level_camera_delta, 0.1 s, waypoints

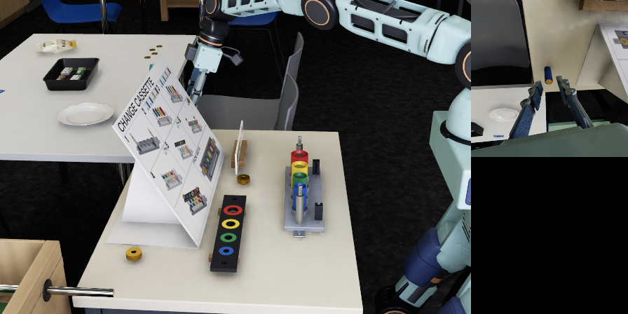R -136 663 1607, -34 94 -6, 18 1 -98, 37. Base. Camera 1548, -1 45 89, 100 2 0

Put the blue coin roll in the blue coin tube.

R498512501500500500494 B500500500
